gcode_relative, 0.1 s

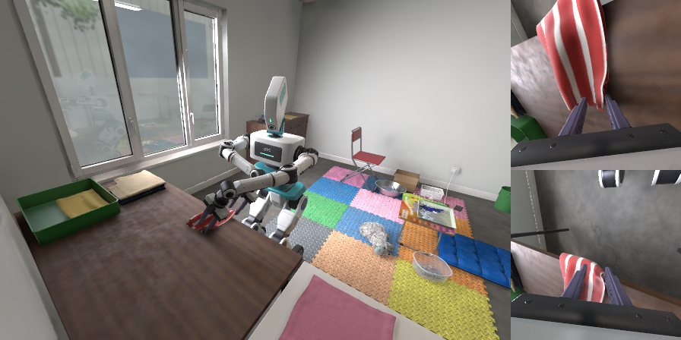R 474 21 790, 22 -44 -87, 6 90 -44, 43. L 674 8 792, 21 -44 -87, 6 90 -44, 43. Base. Camera 1193 696 1478, -73 -55 -41, -61 79 3

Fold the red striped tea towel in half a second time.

T1 G91 G1 X-0.1 Y1.4 Z1.8 A0.0 B0.0 C0.0 S47.8
T2 G91 G1 X0.0 Y1.7 Z1.8 A0.0 B0.0 C0.0 S48.5
